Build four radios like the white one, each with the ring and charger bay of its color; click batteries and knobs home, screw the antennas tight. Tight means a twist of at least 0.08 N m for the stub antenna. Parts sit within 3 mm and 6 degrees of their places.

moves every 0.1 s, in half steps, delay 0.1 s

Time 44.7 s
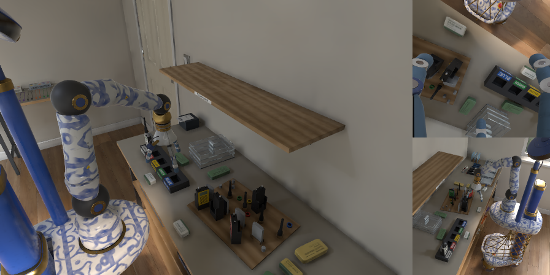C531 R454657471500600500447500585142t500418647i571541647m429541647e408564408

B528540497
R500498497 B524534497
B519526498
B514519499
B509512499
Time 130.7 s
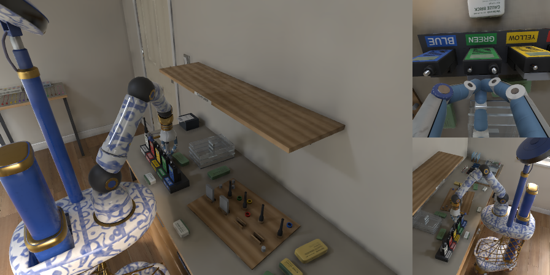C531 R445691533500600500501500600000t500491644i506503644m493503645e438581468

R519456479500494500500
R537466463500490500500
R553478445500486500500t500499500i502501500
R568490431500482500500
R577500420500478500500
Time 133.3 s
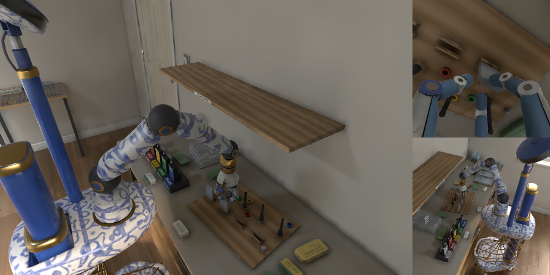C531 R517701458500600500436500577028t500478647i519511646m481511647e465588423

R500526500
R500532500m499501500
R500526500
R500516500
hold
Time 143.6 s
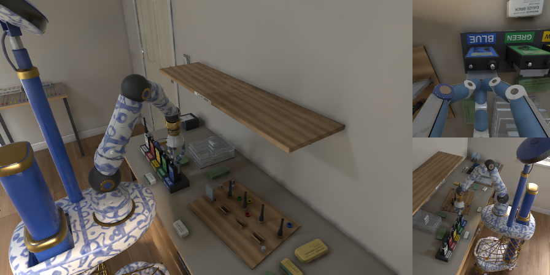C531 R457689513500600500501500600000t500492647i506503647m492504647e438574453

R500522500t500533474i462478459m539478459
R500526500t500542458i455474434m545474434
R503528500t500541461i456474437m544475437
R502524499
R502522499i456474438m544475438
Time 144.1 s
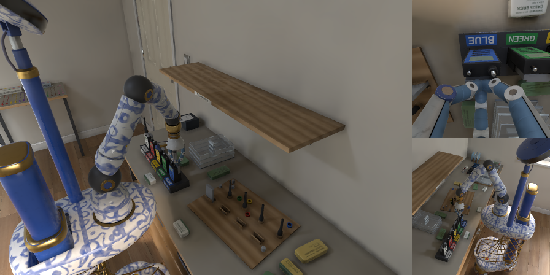C531 R456693513500600500501500600000t500495645i504503645m495503646e440575455

R502522499
R503520500
R502522499
Rm544475439
R503522498t500539463
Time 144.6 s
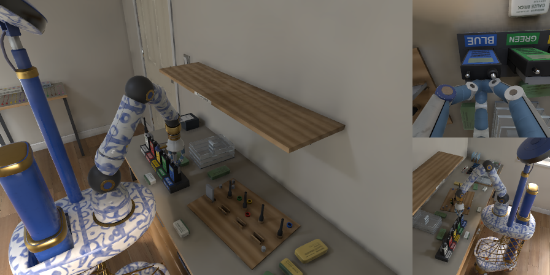C531 R456694513500600501501499600000t500495645i504503645m495503646e441576456

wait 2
R503508498t500535468i459475447m542476447
R503494498t500518485i475484475m526485475
R503476498t500493499i503501497m498501497
R502458499t500483502i515508501m486508501
R506452495500496500500t500485502
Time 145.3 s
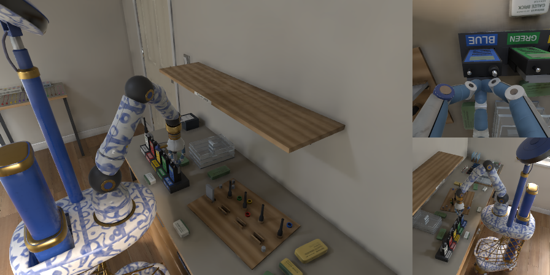C531 R457692513500600500501500600000t500493644i505503645m494502645e440575455

R514454489500494500500
R528466478500488500500
R542478466500480500500
R561496454500472500500
R573508444500468500500
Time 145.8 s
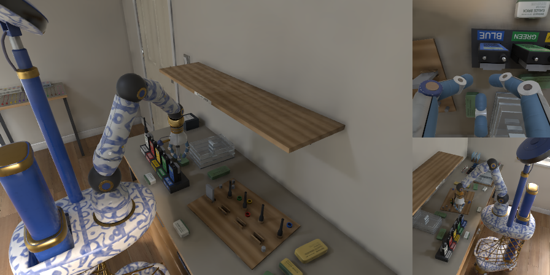C531 R462682508500600501492499600028t500478646i519511647m481510647e437572448

R580518436500466500500
R583524434499464498500
R583526434499462498500
R583528437499462498500
R580532436499464498500
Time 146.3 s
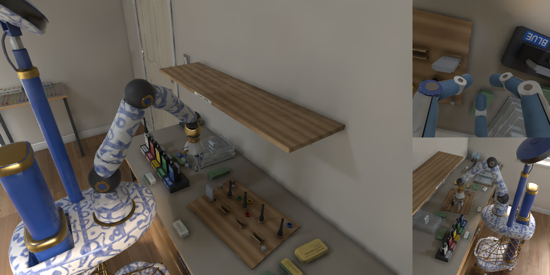C531 R483687492500600500461499592028t500478646i519511647m481511647e446574440

R573536441500466497500e553530463
R559538453502472499500e548530470
R544540465500480500500e539528482
R525538480499490498500
R513534490499496498500
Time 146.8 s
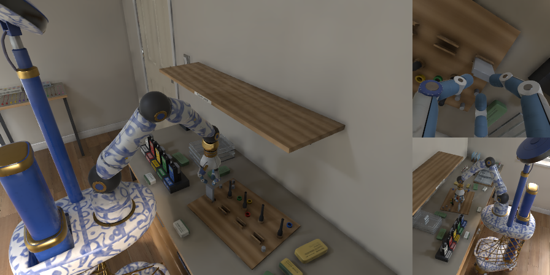C531 R500696479499600501437499578028t500478646i519511647m481511647e458582432

R503520498
hold
hold
hold
R500512500t500499500i501501500m499501500
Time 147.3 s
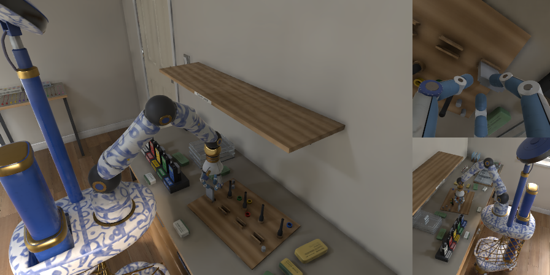C531 R502701478500600500436500577028t500478646i519511647m481511647e461584432

R500526500
R500532500
R498526501t500499500
R497516500
hold
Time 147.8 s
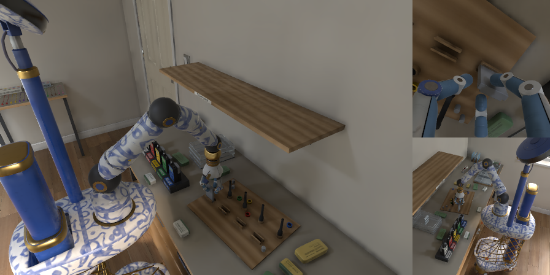C531 R502707478500600500436500577030t500477646i520512647m480511647e464587434

hold
hold
Rt500505500i496497500m505497500
hold
Ri496497500m505497500
Rt500505500i495497500m505497500
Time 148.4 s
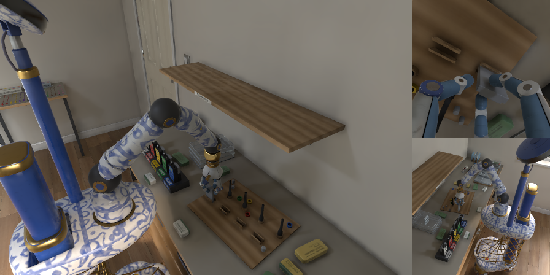C531 R501707478500600500436500577025t500480646i518510647m483510647e464587434

Rt500505500i495497500m505497500
Ri495497500m505497500
Rt500505500i499500499m501500499
Rt500505500
Rt500503498i492496496m508496496
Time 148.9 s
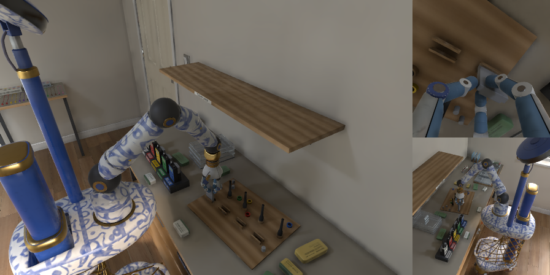C531 R501707478500600500436500577015t500486647i514508648m486507648e464587434

Rt500509494i482490490m519489489
Rt500516490i473485483m528484482
Rt500519489i472485481m529485480
R500492500i472487481
R503478500m528488481
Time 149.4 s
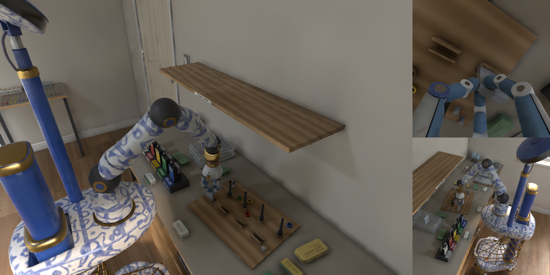C531 R501707478500600500436500577010t500488645i513505646m488504646e464587434

R501462502
R497450502
R489442512
R479440525
R464442542
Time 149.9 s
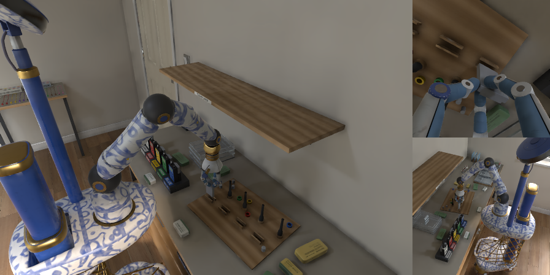C531 R501697479500600500436500577010t500489645i513506646m488505646e459582433

R448446557500502500500
R438452570
R433458576501504502500
R430464579
R430468579501504502500i472488481m529488480
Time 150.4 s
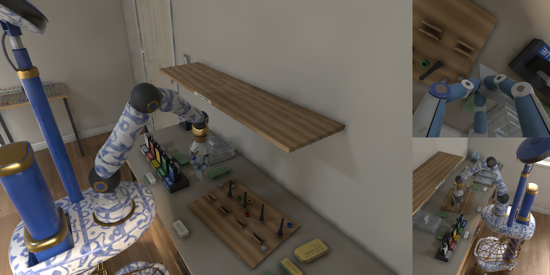C531 R487684494500600500437500578010t500489645i513506646m488505646e449576438

R428472580
R430474582501504502500
R428474580502504503500
R430474579
R428476580501502502500
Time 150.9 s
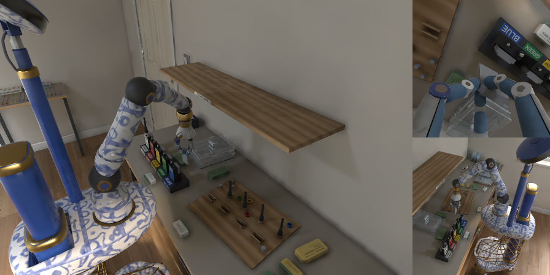C531 R468676515500600501440499580010t500489645i513506646m488505647e443574448

R430476582501504502500e495512542
R430476582503504500500e497514544
R428476580504504502500
R428478580
R428478580501502502500m530489480
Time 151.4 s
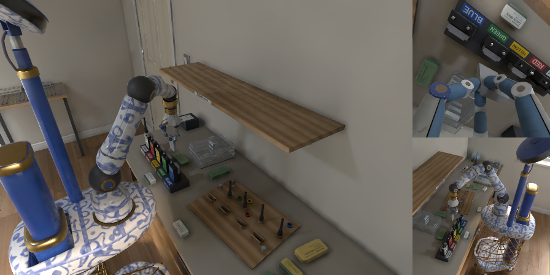C531 R450670536499600502443498582010t500489645i513506646m488505647e441577460

R430480582503504500500
R428486583504504502500
R430494579
R435504572504502502500
R447516558i471488481
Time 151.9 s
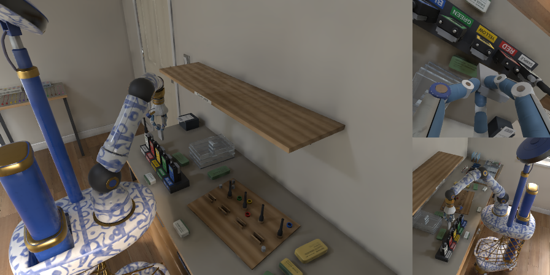C531 R431666558498600503445496583009t500490645i513506646m488506647e436585476

R463528540504502502500
R479536525
R492538512
R497528505
hold
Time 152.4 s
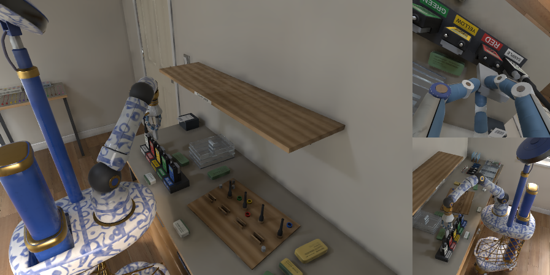C531 R422673568497600505446494584009t500490645i513506647m488506647e433592486

R499502498t500516490i470488480
hold
hold
R503502500
R504508499501500502500
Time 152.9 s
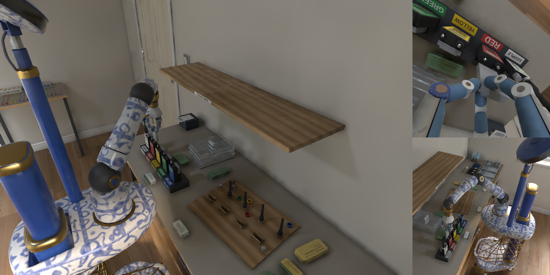C531 R422675568497600505446494584009t500490645i513507647m488506647e433592486

R503518500
R500526500
R499532498
R499534498
R499528498
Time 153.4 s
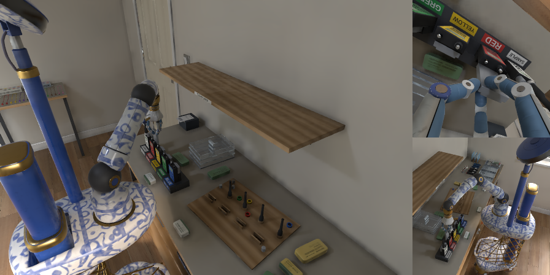C531 R422681568496600506446493584009t500490645i513507647m488506647e434594487

R499520498
R499510498
R499504498t500515491i470489480m530489480
hold
hold
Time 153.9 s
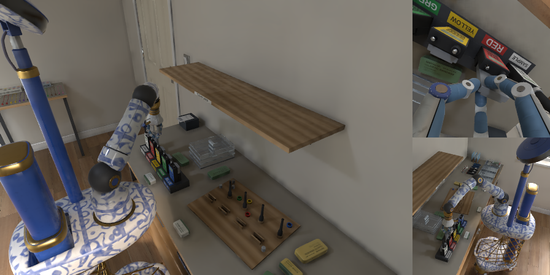C531 R422686568496600506446493584009t500490645i513507647m488506647e435595488

hold
R500502500
R500506500
R502510499
R502510499
R500510500
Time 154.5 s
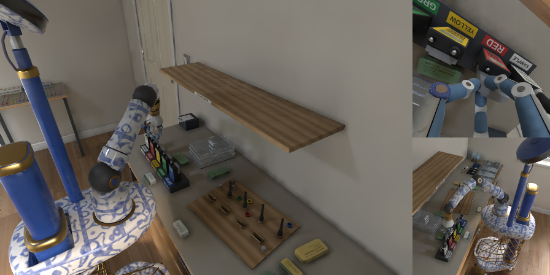C531 R422687567496600506446493584010t500490645i513507647m488506647e435596489

R499510498
R499512498
R500510500t500514492m531490480
R500510500
R500510500
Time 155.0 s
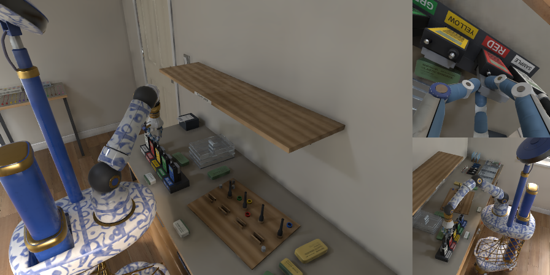C531 R422691567496600506446493584010t500490645i513507647m488506647e435597489

R502508499
R502506499
hold
R500502500
hold
hold
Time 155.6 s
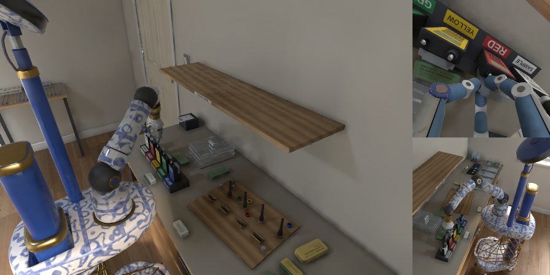C531 R422692568496600506446493584010t500490645i513507647m488506647e435598490

R499500498500502500500t500510494i477490486m525492485
Rt500503498i491497496m509497496
Rt500499500i500501500m499500500
Rt500499500i501501500m499501500
R500502500t500499500i501501500m499501500
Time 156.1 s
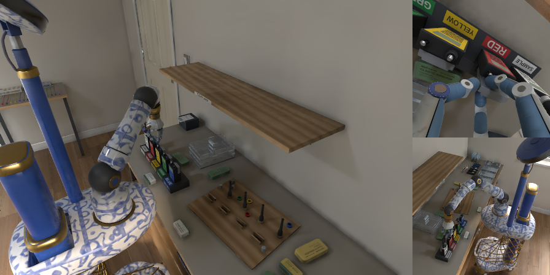C531 R422692567496600506447493584013t500488645i514507647m486507647e435597490

R500500500t500498500i502501500m499501500
R500492500t500494500i505503500m496503499
R500482500500498500500t500493501m496504499
R500474500i505503500m497503499
R500472500t500497501i501501500m499501500
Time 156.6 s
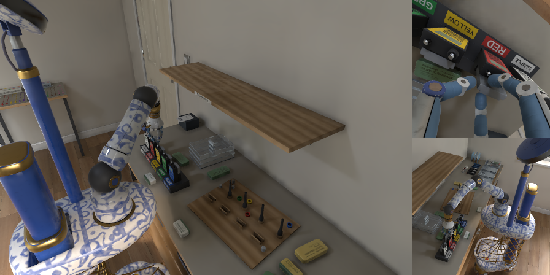C531 R422690567496600506446493584024t500482646i518510647m482510647e435597490

R500480500
hold
Ri499499500m501500500
Rt500499500
R500500500500504500500t500502500i498499500m503499500
R498500504497516500500t500504500i496498500m504497500
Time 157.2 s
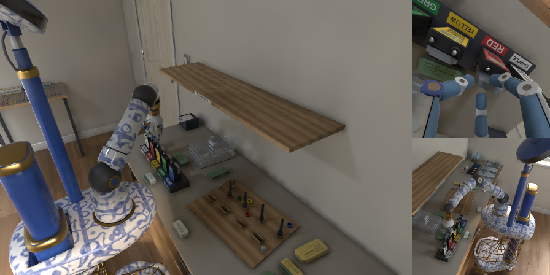C531 R422687567496600506446493584025t500480646i518510647m482510647e435595488

R497498510494532499500i496498500m504497500
R496500514493550498500t500504500i495497500m505497500e482516519
R495500517493562498500t500504500i495497500m505497500
R495500517493560498500t500504500i495497500m505497500
R494500515495550497500t500504500i495497500m505497500
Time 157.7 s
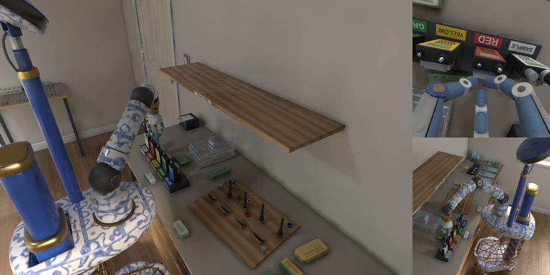C531 R421687570499600502483498598012t500486646i512507647m488507647e431598492

R498504507498528497500t500504501i495497500m505497500
R500506503t500504501i495497500m505497500
R502508499t500505500i495497500m505497500
R500514500500500500500t500504499i497499499m502499499
R500520500t500519489i477487483m524487482
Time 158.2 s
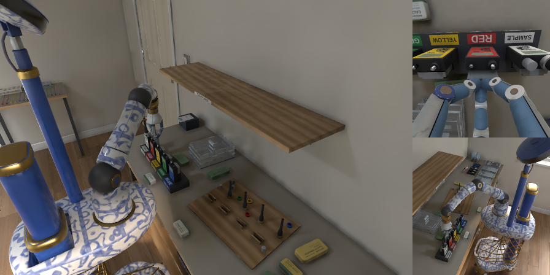C531 R421688572500600500500500600000t500491648i507504648m493503648e428600495

R500522500t500534474i461478458m540477457
R502522499t500542459i455474435m546474434
R502526499t500540461i456475437m545474436
R502530499i456475438
R502528499
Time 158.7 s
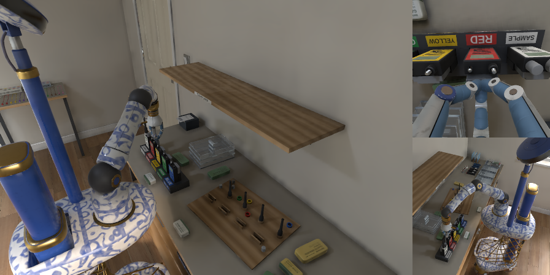C531 R420692572500600500501500600000t500495645i505503646m495503646e428602496

R500524500
R500522500t500539463
R502522499
R502524499
hold
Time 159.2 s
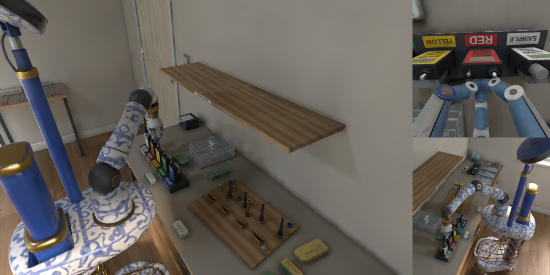C531 R420694572500600501501499600000t500495645i505503645m495502646e428603497

hold
R502508499t500536468i459476447m542476446
R502492499t500518486i475486476m526485475
R503472500t500493499i503501497m497501497
R503452498t500484502i514508501m486508501
R511452491500498500500t500485502
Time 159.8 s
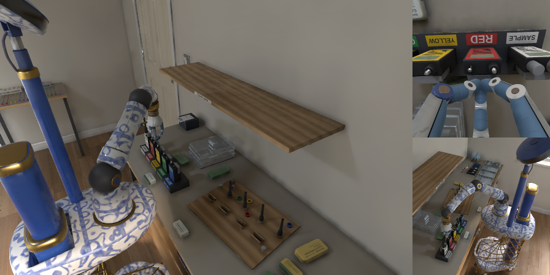C531 R421690572500600500500500600000t500491644i506503644m494503645e428602496

R525464483500496500500
R548478470500494500500
R566488458500492500500t500499500
R583502447500490500500
R592514442499488498500
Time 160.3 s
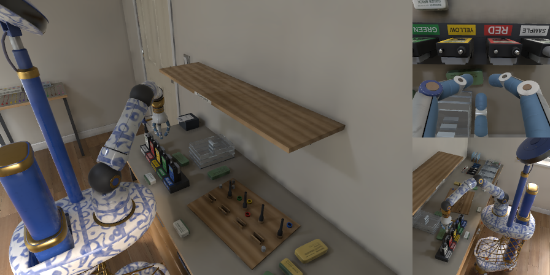C531 R432684565500600501495499600027t500478647i519510647m481510647e432595489

R595522440500488497500
R594526438500488497500
R595528437499488498500e549494459
R594530438499488498500e550500460
R595532440500490497500
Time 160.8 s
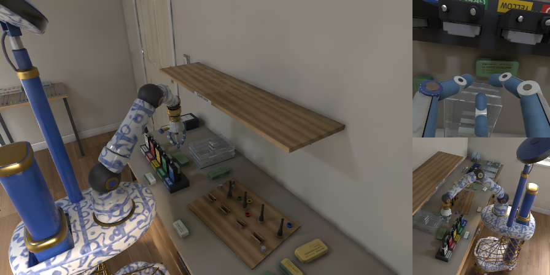C531 R457690548502600501484500599027t500478647i519511647m481510647e444590477

R594530438500490497500
R594530438500488497500
R595532440500488497500
R594532438500488497500
R594530438500490497500
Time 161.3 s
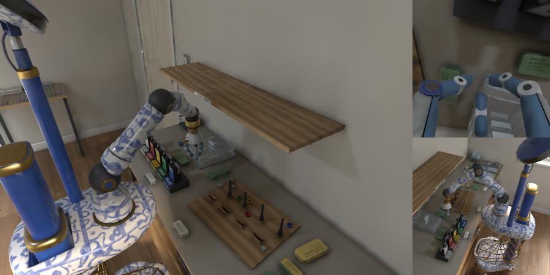C531 R482698533504600502474499597027t500478647i519511647m481510647e455592468

R592530439500490497500
R593530441500492497500
R594530438500492497500
R594530438
R594528438498500501500
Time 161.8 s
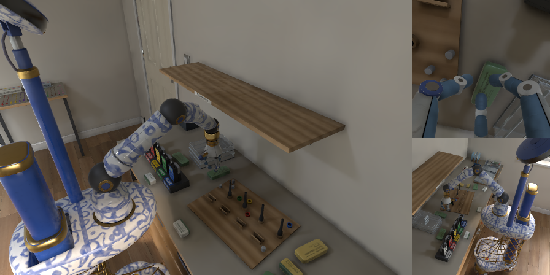C531 R506706516505600502466499594027t500478647i519511647m481510647e466598459

R592526439497506502500
R578522443498518504500
R560518450499528506500
R537518466498524504500
R519522482498516501500
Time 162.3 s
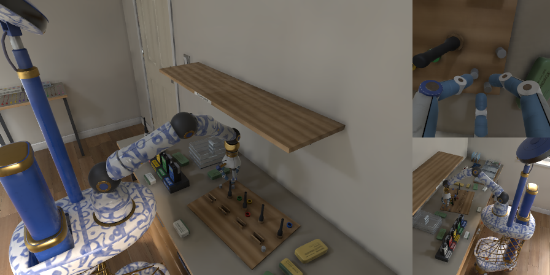C531 R526712502501600501479499598027t500478647i519511647m481510647e476608452

R508514494498508501500
hold
R500500500
hold
R498502501
R498514501
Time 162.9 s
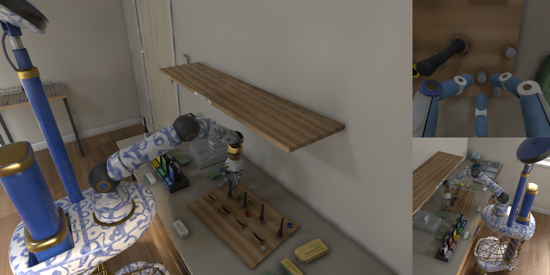C531 R528715501500600500484500599027t500478647i519511647m481510647e478611452

R501530502
R501536502
R500534500
R500520500
hold
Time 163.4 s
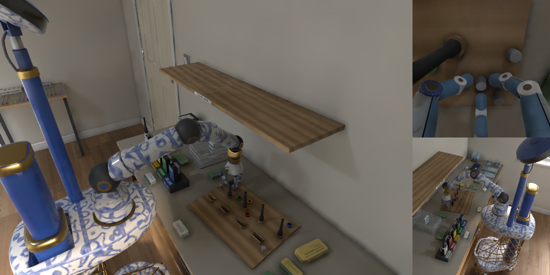C531 R528722501500600500484500599027t500478647i519511647m481510647e479615453

hold
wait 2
Rt500503500i497499500m504498500
Rt500505500i495498500m506497500
Rt500505500i495497500
Rt500505500i495497500m506497499
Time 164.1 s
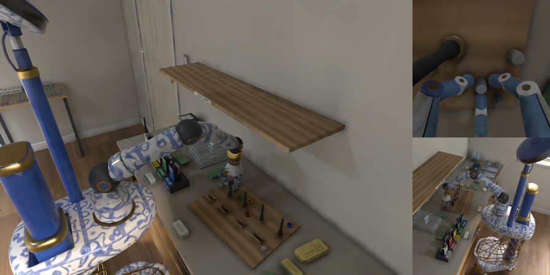C531 R528723501500600500484500599023t500480647i517510647m484509647e479616453

Rt500505500i495497500m506497499
Rt500505500i495497500m505497500
Rt500502499i497498498m503498498
Rt500506496i491494494m509494494
Rt500511494i485491490m515491490
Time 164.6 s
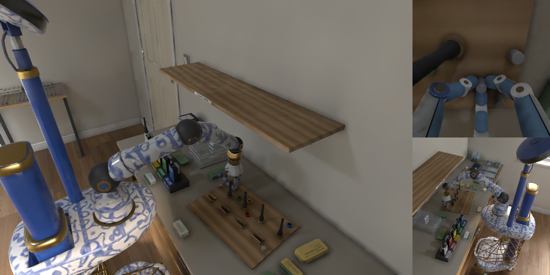C531 R528723501500600500484500599013t500485647i513507648m489507648e479616453

Rt500513493i483491490m516491490
R500496500i484492491
R498480501502498499500
R495464504502496499500
R487454510500486497500e490470490
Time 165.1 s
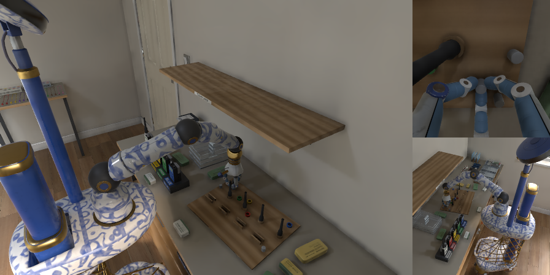C531 R528721501500600500484500599010t500486646i511507646m490506646e479615453

R474452518499476496500
R451454529501474494500
R430456538502476493500
R413456541503484495500
R406458542
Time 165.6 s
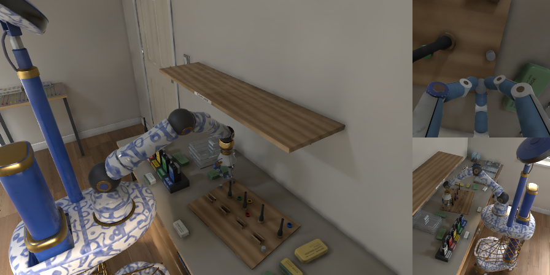C531 R518709507505600502466500594010t500486646i511507646m490506646e473603452

R403460542500502503500
R401460543498506504500
R401462543498506504500
R401462543500506503500
R402464545500508503500
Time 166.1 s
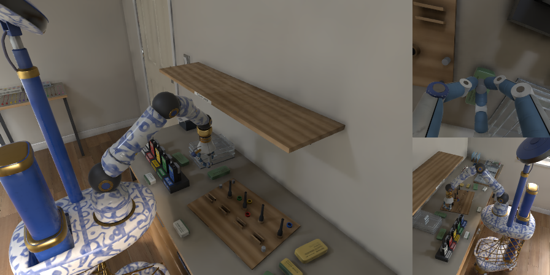C531 R493699518505600502466500594010t500486646i511507646m490506646e460590457

R401464543498508504500
R401464543499508506500
R401464543499508506500
R403464542500508503500
R401466543500508503500
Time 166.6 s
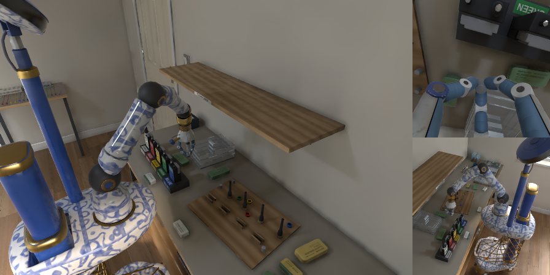C531 R467689529502600501473500596010t500486646i511507646m490506646e448583463

R400468544500508503500e465492520
R401472543500508503500i485491490e469496525
R404480540500508503500e470500527
R412490537500508503500
R431504529500506503500
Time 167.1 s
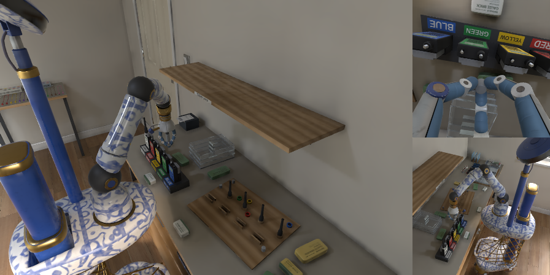C531 R441682540501600500481500598010t500486646i511507646m490506646e438580469

R452516520498504501500
R473526511
R487530506501502502500
R496520501
R498508501
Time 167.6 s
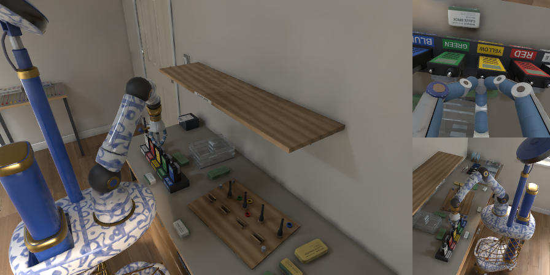C531 R429686545500600500484500599010t500486646i511506646m490506646e435583475

R500500500
hold
hold
hold
R500502500
R501506502
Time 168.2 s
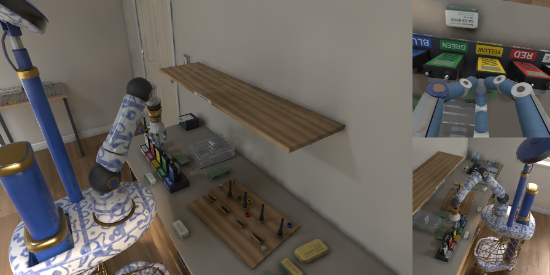C531 R429687545500600500485500599010t500486646i511506646m490506646e435584475

R501510502
R501510502i486491491
R500510500
R500510500
R502510499
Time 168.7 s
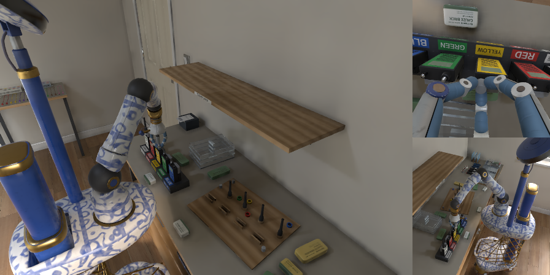C531 R429690546500600500484500599010t500486646i512506646m490506646e435585477

R502510499
R500510500
R500508500
R500508500
hold
